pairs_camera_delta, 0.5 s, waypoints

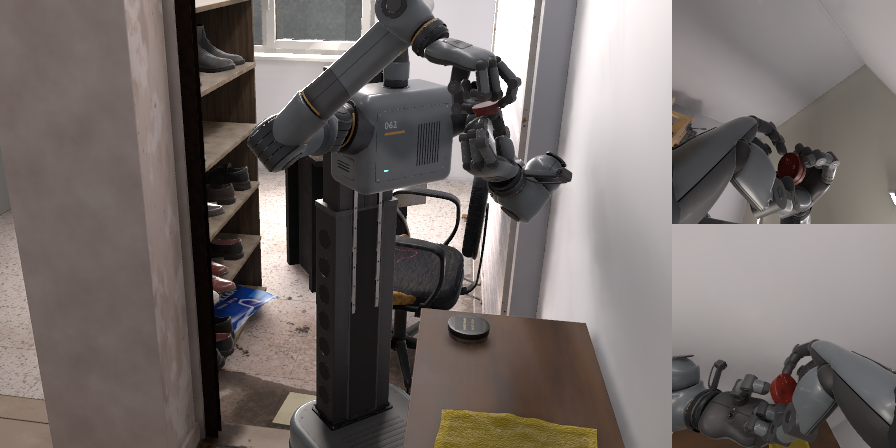R 244 -180 1128, 27 94 23, 73 -4 -69, 22, tips 16 20 108, 26 72 108, 6 44 70, -13 40 62. L 239 -179 1134, -29 -91 -29, 57 -41 71, 19, tips 18 -22 109, 26 -69 110, 6 -45 64, -14 -43 56. Camera 1631, 1 -93 -37

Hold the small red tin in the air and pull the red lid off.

R: position x=+0 y=+0 z=+0 rotation rx=+0.3 ry=+0.5 rz=-0.2 grip=-15 thumb thumb_x=+3 thumb_y=+13 thumb_z=-3 index index_x=-1 index_y=-13 index_z=-5 middle middle_x=+0 middle_y=+0 middle_z=-6 ring ring_x=+0 ring_y=+1 ring_z=-5 | L: position x=+0 y=+0 z=+0 rotation rx=+0.2 ry=+0.0 rz=-0.2 grip=-15 thumb thumb_x=+5 thumb_y=-24 thumb_z=-12 index index_x=-2 index_y=+22 index_z=-13 middle middle_x=+0 middle_y=+0 middle_z=+0 ring ring_x=+0 ring_y=+0 ring_z=+1
